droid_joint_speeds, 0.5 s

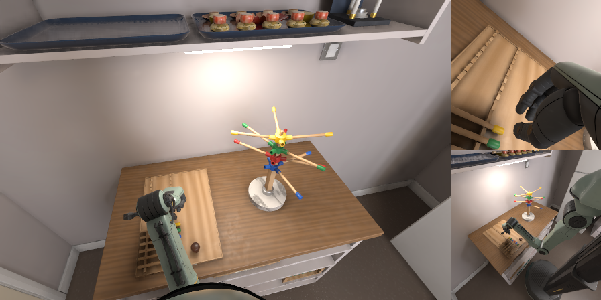R joints -19 7 123 -19 -100 17, 544 103 109, -6 -8 -99, 99 -14 -5, 13, tips 20 40 148, 31 72 150, 8 72 150, -13 49 80. Torso joints 696. Base. Head -11 43. Camera 111 -16 821, 72 -14 -68, -19 -98 0

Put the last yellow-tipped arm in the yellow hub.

[-0.18, 0.08, -0.33, 0.23, 0.10, 0.10, 0.88, 0.000, 0.000, 0.000, 0.000, 0.000, 0.000, 0.000, 0.000, 0.000, 0.000, 0.000, 0.000, 0.000, 0.000, 0.000, 0.000, 0.00, 0.00]
